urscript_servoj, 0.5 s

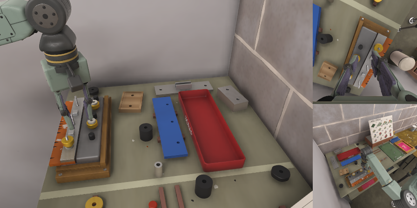R joints -46 105 76 98 73 101 66, 719 -46 112, 1 0 -100, -85 53 -1, 36. Torso joints 618. Base. Camera 391 -442 484, 71 39 -59, 47 -88 -3
servoj([-0.8043, 1.8334, 1.3280, 1.7105, 1.2760, 1.7601, 1.1565])
rq_move(178)
set_torso([0.618])
set_base([0.000, 0.000, 0.0000])

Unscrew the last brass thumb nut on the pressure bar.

servoj([-0.8563, 1.8201, 1.2870, 1.8240, 1.2554, 1.7741, 2.1487])
set_torso([0.619])
